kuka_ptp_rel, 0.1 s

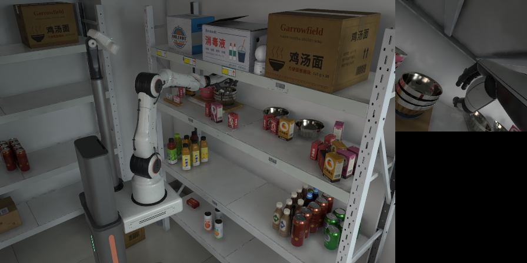R joints -32 7 103 84 -37 -57, 741 283 164, 70 1 -71, 71 1 70, 34, tips 21 39 177, 34 94 178, 9 94 178, -14 58 94, -30 56 85. Torso joints 590. Camera -386 -1224 768, 46 78 -43, 85 -52 -3

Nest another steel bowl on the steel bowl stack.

PTP_REL {A1 1.39, A2 0.02, A3 0.21, A4 1.67, A5 -1.08, A6 -0.19}
GRIP(34.3)
